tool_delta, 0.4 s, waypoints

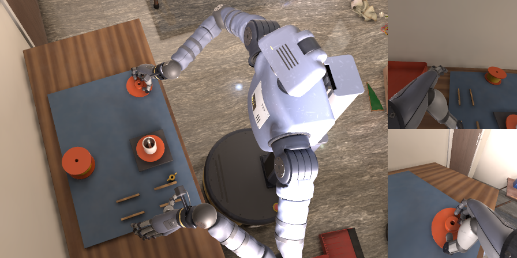R -213 1536 799, -36 89 -28, -62 0 79, 31, tips 16 15 108, 16 79 108, 6 44 74, -10 40 66, -21 39 60. L -116 1353 241, -37 79 49, 80 0 60, 96, tips 15 36 106, 21 -130 107, 4 -130 108, -13 -130 105, -30 -124 85. Base. Camera 2355, 1 93 36, 100 -1 0

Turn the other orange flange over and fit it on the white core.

R496501508500500500499t500502499i501498499m500500500r500500500l500500500 L500500500t500498502i500503502m500502502r500502502l500501502 B500500500
